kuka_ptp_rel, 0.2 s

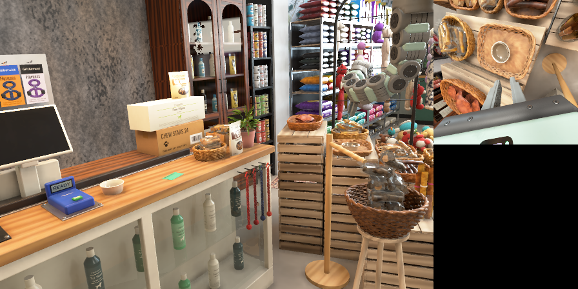R joints 21 6 -29 33 -58 -35 -131, 610 -144 274, 41 -10 -91, -88 20 -42, 22. Torso joints 377. Base. Camera -964 1222 607, 92 -30 -24, -32 -94 -6

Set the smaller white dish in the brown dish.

PTP_REL {A1 0.04, A2 -0.01, A3 0.03, A4 0.01, A5 0.03, A6 -0.01, A7 -0.08}
SET_base({forward -13.5, left 25.2, turn_left 1.43})
